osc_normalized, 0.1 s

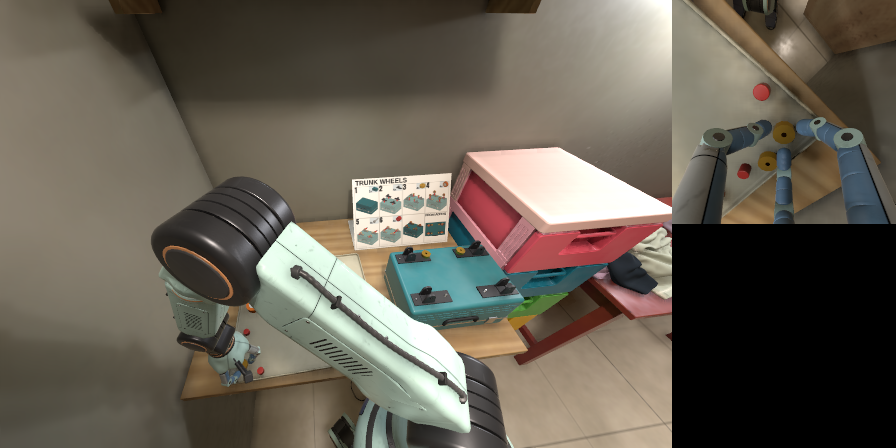R 349 263 31, 0 -1 -100, 29 96 -1, 34, tips 0 -25 147, 22 12 147, -22 13 147. Base. Camera 38 161 757, 58 -44 -69, -60 -80 0

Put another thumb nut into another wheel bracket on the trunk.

[-0.004, 0.004, -0.023, 0.000, 0.000, 0.000, 0.53, 0.000, 0.000, 0.000, 0.000, 0.000, 0.000, 0.000, 0.000, 0.000, 0.000, 0.000, 0.000]
